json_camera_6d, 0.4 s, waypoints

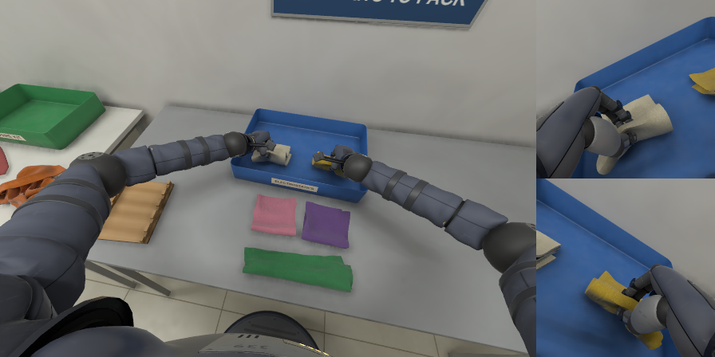R 227 -46 776, -8 39 92, 25 -88 40, 0, tips 15 41 123, 20 57 125, 3 56 124, -13 51 121, -28 53 109. L 4 -94 804, 32 47 82, -25 88 -40, 6, tips 16 -36 124, 22 -56 126, 4 -57 125, -13 -50 122, -27 -52 109. Base. Head 10 52. Camera 640, 0 -61 -79
{"right": {"position": [0.227, -0.046, 0.776], "rotation": [-0.965, -0.260, 0.026, 0.248, -0.882, 0.401], "gripper": 0.000, "thumb": [0.015, 0.041, 0.123], "index": [0.020, 0.057, 0.125], "middle": [0.003, 0.056, 0.124], "ring": [-0.013, 0.051, 0.121], "little": [-0.028, 0.053, 0.109]}, "left": {"position": [0.004, -0.094, 0.804], "rotation": [0.915, 0.073, -0.398, -0.246, 0.881, -0.404], "gripper": 0.006, "thumb": [0.016, -0.036, 0.124], "index": [0.022, -0.056, 0.126], "middle": [0.004, -0.057, 0.125], "ring": [-0.013, -0.050, 0.122], "little": [-0.027, -0.052, 0.109]}, "base": [0.000, 0.000, 0.000], "head": [0.175, 0.909]}

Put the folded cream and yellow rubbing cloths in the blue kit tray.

{"right": {"position": [0.222, -0.019, 0.774], "rotation": [-0.966, -0.255, 0.029, 0.246, -0.887, 0.391], "gripper": 0.000, "thumb": [0.017, 0.054, 0.117], "index": [0.020, 0.046, 0.121], "middle": [0.004, 0.051, 0.122], "ring": [-0.013, 0.051, 0.121], "little": [-0.027, 0.053, 0.109]}, "left": {"position": [-0.001, -0.067, 0.802], "rotation": [0.914, 0.077, -0.398, -0.247, 0.884, -0.397], "gripper": 0.000, "thumb": [0.017, -0.056, 0.117], "index": [0.020, -0.044, 0.121], "middle": [0.005, -0.051, 0.123], "ring": [-0.013, -0.050, 0.122], "little": [-0.027, -0.052, 0.109]}, "base": [0.000, 0.000, 0.000], "head": [0.177, 0.909]}
